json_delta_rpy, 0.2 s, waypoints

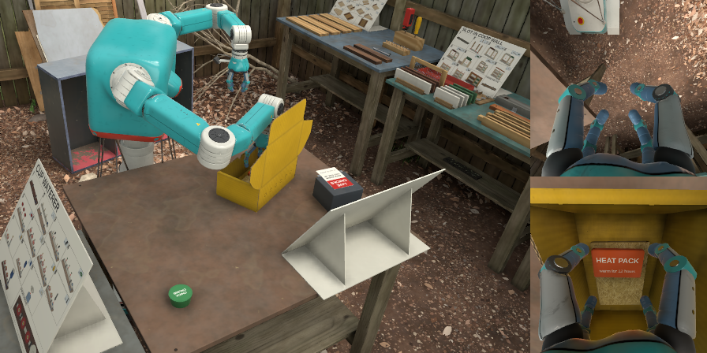R 460 -224 832, 0 1 -100, 18 -98 -1, 104, tips 0 -59 123, 59 0 123, 0 59 123, -59 0 123. L 374 220 912, 0 -1 -100, -71 70 -1, 47, tips 0 30 124, 30 0 123, 0 -30 123, -31 0 123. Base. Camera 286 -1617 1706, 11 83 -55, 99 -7 9

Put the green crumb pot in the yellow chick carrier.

{"right": {"position": {"x": -8.2, "y": -9.9, "z": 41.6}, "rotation": {"roll": 0.0, "pitch": 0.1, "yaw": 0.1}, "grip": 0.83, "thumb": {"thumb_x": 0.0, "thumb_y": -0.9, "thumb_z": 0.0}, "index": {"index_x": 1.6, "index_y": 0.0, "index_z": -0.2}, "middle": {"middle_x": 0.0, "middle_y": 0.8, "middle_z": -0.1}, "ring": {"ring_x": -0.4, "ring_y": 0.0, "ring_z": -0.1}}, "left": {"position": {"x": 0.3, "y": -0.1, "z": -0.1}, "rotation": {"roll": 0.1, "pitch": 0.2, "yaw": -0.1}, "grip": 0.38, "index": {"index_x": 0.3, "index_y": 0.0, "index_z": 0.1}, "middle": {"middle_x": 0.0, "middle_y": -0.7, "middle_z": -0.1}, "ring": {"ring_x": 0.1, "ring_y": 0.0, "ring_z": 0.1}}, "base": {"forward": 0.3, "left": -0.1, "turn_left": 0.0}}
